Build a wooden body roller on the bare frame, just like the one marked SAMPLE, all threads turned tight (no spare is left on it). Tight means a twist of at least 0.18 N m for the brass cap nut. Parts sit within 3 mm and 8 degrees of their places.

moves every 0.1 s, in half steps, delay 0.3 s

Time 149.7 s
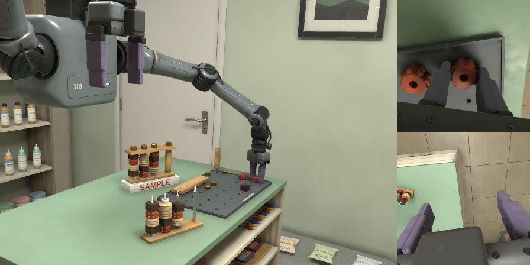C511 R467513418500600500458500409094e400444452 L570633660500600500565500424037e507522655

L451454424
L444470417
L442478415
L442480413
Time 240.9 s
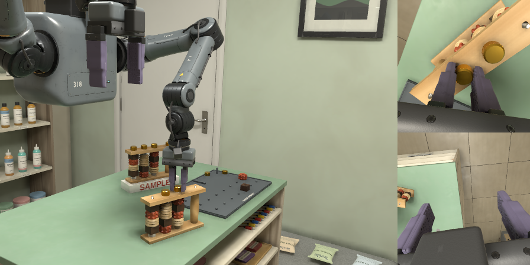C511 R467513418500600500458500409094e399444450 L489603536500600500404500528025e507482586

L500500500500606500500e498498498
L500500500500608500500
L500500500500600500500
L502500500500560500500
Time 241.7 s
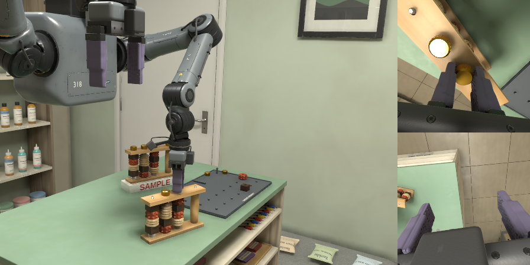C511 R467513418500600500458500409094e399444450 L489603536500600500511500599025e506480585

L500500500500500500508
hold
hold
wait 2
L500500500500492500500
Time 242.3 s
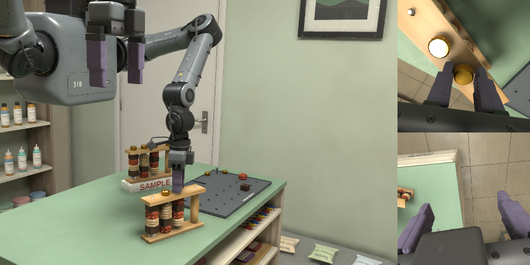C511 R467513418500600500458500409094e399444450 L489603536500600500512500599035e505479585

L500500500500456500500
L500500500500418500500
L500500500500402500500
L500500500500400500500
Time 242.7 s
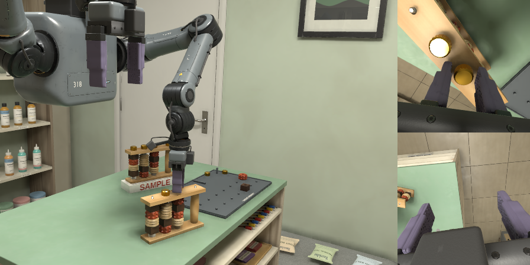C511 R467513418500600500458500409094e399444450 L489603536500600500505500600035e506480585

L500502500500398500500e510524514
L500502500500398500500
L500500500500400500500
L500500500500398500500
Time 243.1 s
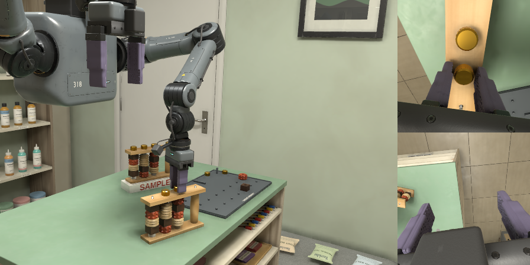C511 R467513418500600500458500409094e399444450 L489603536500600500436500577033e509486589

L500500500500398500500
L500500500500398500500
L500500500502398500500e506522511
L500500500500398500500
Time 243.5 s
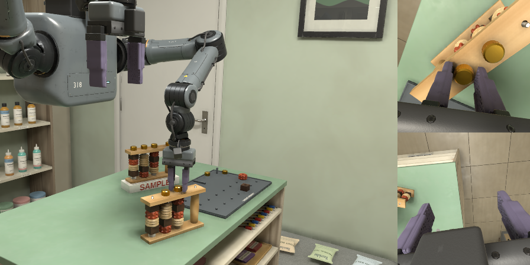C511 R467513418500600500458500409094e399444450 L489604536500600500402500519033e511492593

L500500500500398500500
L500500500500400500500
L500500500500400500500e503524505
Re498496498 L500500500502398500500
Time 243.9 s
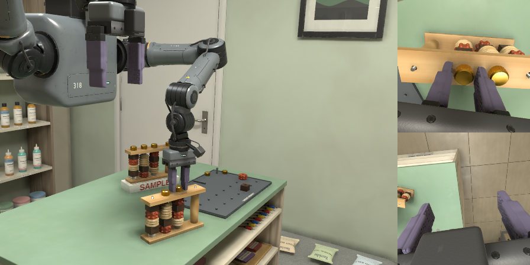C511 R467513418500600500458500409094e400444451 L489603536500600499424499436033e513498596

L500502498500398500500e501522504
L498502502500398500500
L500496500500398500500e500498498
L502500500502398500500
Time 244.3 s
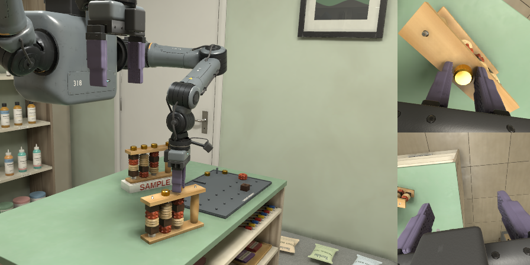C511 R467513418500600500458500409094e399443450 L489604536500600500491500400033e514503598

L500500500500398500500e500504500
L498502500500398500500e499492494
L500500500500398500500
L502500500500398500500e500500498
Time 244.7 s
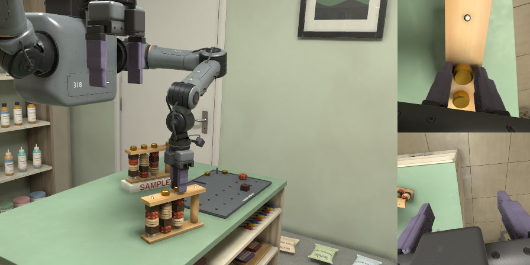C511 R467513418500600500458500409094e399444451 L489603536500600500564500423033e514506598

L500500502502400500500e499494494
L500498500500400500500
L500500500500398500500e500506500
L500502500500404500500e499494494
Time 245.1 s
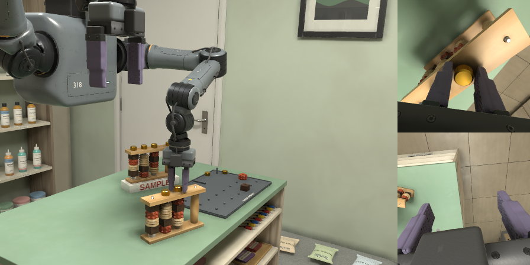C511 R467513418500600500458500409094e399444451 L489604536500600500600500491033e514505598

L500500498500442500500
L500500500500480500500
hold
L500500500500502500467
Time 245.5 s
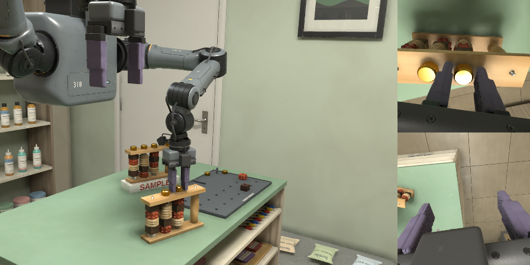C511 R467513418500600500458500409094e399444450 L489604536500600500581500559033e514505598

hold
L500500500500500500500
hold
hold
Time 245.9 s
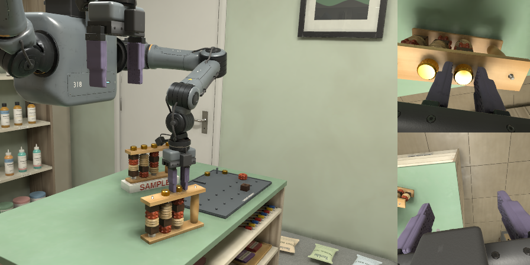C511 R467513418500600500458500409094e399444450 L489604536500600500579500561033e514506598

hold
L500500500500502500500
L500500500500516500500
L500502500500536500500
L500502500500568500500e499482492
L500502500500596500500
